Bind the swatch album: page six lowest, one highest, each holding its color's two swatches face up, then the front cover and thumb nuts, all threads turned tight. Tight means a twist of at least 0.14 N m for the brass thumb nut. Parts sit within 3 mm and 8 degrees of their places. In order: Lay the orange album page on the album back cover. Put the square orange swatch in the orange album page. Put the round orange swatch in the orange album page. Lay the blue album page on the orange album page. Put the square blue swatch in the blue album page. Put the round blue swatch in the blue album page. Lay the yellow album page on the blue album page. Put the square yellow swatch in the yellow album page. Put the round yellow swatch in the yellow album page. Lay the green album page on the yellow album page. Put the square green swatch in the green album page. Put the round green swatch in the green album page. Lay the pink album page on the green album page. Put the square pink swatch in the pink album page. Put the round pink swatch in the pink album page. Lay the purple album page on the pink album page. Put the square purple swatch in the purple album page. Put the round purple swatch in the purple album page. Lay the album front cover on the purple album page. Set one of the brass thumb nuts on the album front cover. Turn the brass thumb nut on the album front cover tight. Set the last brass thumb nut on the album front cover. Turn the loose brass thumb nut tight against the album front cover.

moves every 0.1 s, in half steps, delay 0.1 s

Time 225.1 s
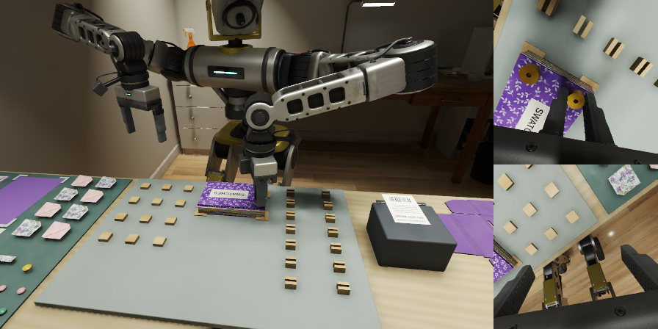C530 R429576420500600500415500553110e375510467 L503603383500600500519500402020e572529387

hold
L500500500500500500510
L500500500500498500508
L500500500500488500500
L500500500500452500500
L500500500500412500500
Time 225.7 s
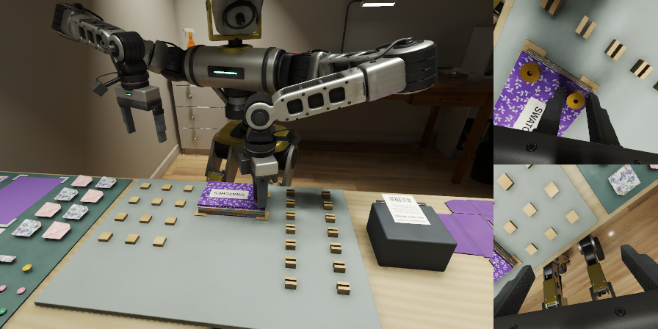C530 R429576420500600500415500553110e375510467 L503603383500600500544500410029e572529387

L500500500500394500500e502494501
L500500500500392500500
L500498500500392500500
L500500500500392500500e497492501
L500500500500392500500
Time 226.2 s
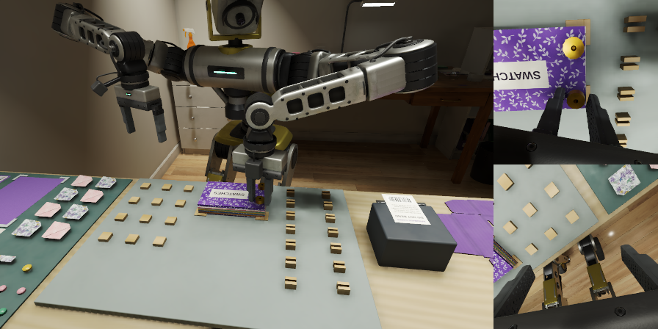C530 R429576420500600500415500553110e375511467 L503603383500600500600500491029e572528387

L500500500500392500500
L500500500500390500500
L500500500500390500500e502494501
L500500500500392500500
L500500500500392500500
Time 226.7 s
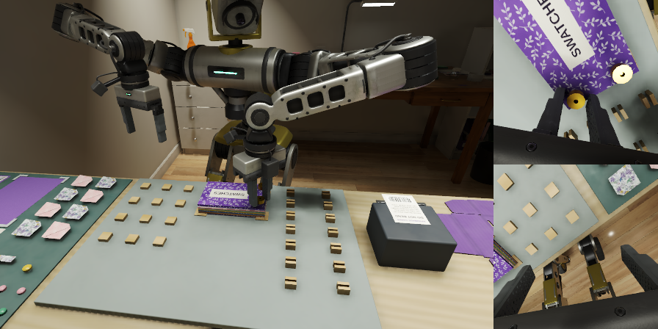C530 R429576420500600500415500553110e375510467 L503603383500600500559500581029e572527387

L500500500500392500500e497494501
L500500500500392500500
L500500500500392500500
L500500500500390500500e497492501
L500500500500390500500
